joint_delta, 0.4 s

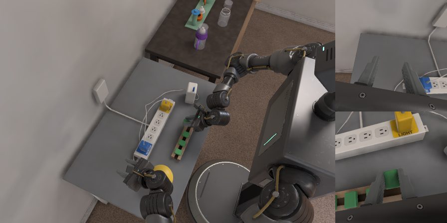R joints 38 25 -86 117 -35 -93 -58, 424 -96 71, 67 -1 -75, -1 -100 0, 27. L joints 44 57 -63 124 -27 -56 -85, 562 275 227, 80 -14 -58, -18 -98 0, 45. Torso joints 832. Base. Camera 330 472 1176, 16 -46 -87, -92 -40 4

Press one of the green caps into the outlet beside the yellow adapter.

R524482585404492592427474 L500500500501500499500500 B500500500
